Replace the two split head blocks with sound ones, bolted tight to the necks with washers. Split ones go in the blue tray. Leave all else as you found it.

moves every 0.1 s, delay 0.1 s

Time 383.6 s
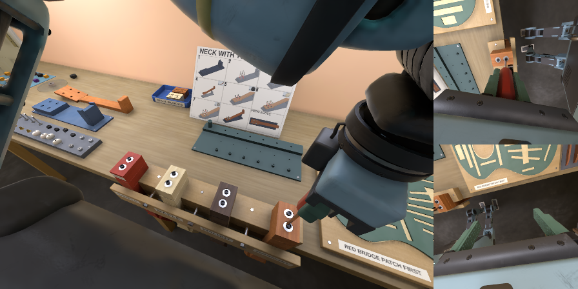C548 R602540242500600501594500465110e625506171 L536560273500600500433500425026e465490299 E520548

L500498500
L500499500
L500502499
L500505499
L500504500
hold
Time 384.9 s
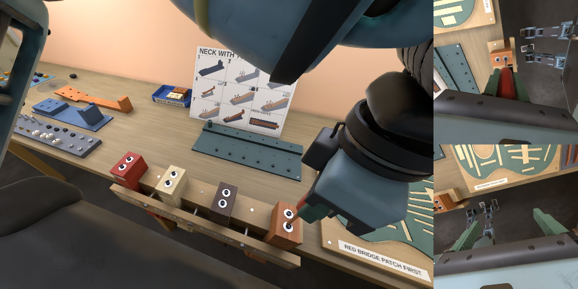C548 R602540242500600501594500465110e625506171 L536560273500600500433500426026e464490299 E520548

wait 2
L500501500
L500499500
L501498500
hold
L501502499
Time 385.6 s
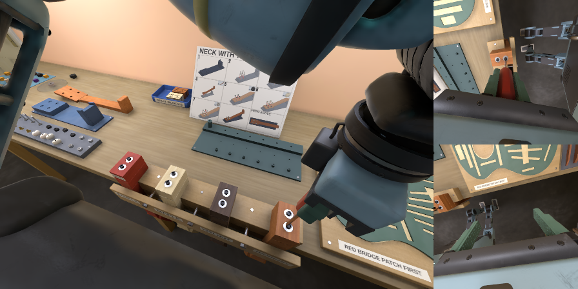C548 R602540242500600501594500465110e625506171 L536560273500600500433500426026e464490299 E520548

L501505499
L500504500
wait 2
L500501500
L500499500
L500498501
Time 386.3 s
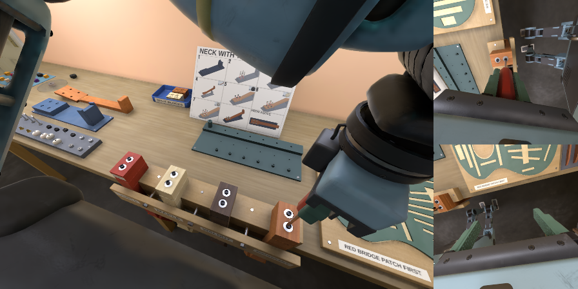C548 R602540242500600501594500465110e625506171 L536560272500600500433500426026e465490299 E520548

L500499502
L500502502
L500505501
hold
hold
L500501500
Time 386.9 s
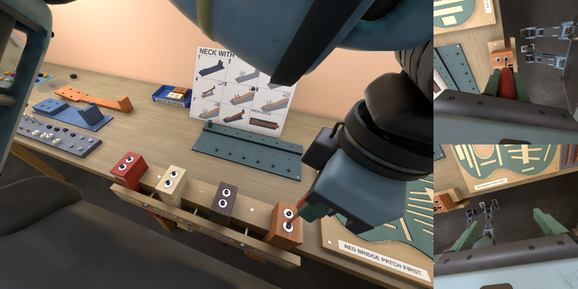C548 R602540242500600501594500465110e625506171 L536560273500600500433500426026e465490300 E520548

L500499500
L500498500
L501499499
L501502499e501498498
L501505500e501498498
Le501500499
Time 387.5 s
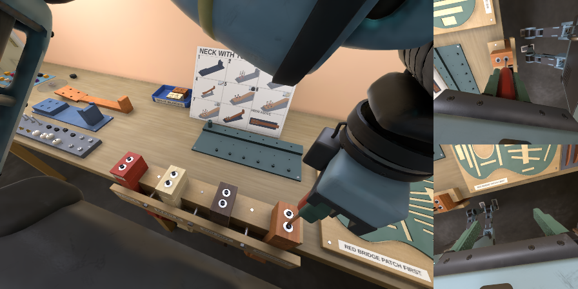C548 R602540242500600501594500465110e625506171 L536560273500600500433500426026e465490299 E520548

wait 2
L500504500
hold
L500501500
L500499500
L499498501
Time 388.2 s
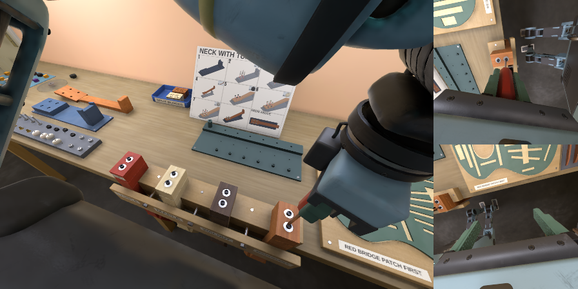C548 R602540242500600501594500465110e625506171 L536560273500600500433500426026e465489299 E520548

L497499501
L497502500
L499504500
L500504500
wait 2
L501504500
L502504500500504500500
